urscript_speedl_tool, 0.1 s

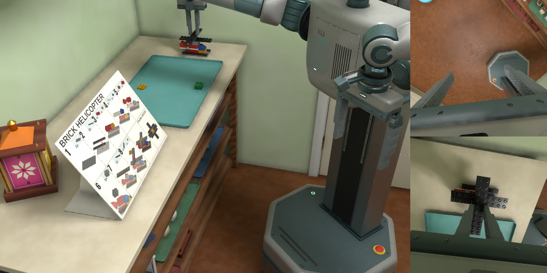R -93 840 1965, 0 100 0, 95 0 -30, 25. L 332 650 809, 0 100 0, -51 0 86, 128. Base. Camera 1757, -3 60 80, 100 5 0

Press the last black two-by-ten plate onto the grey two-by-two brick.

speedl(in_tool([0.019, -0.001, 0.018, 0.00, 0.00, 0.00]), a=5) # right
rq_move(255) # right
speedl(in_tool([0.000, 0.000, 0.000, 0.00, 0.00, 0.00]), a=5) # left
rq_move(0) # left
set_base([0.000, 0.000, 0.00])
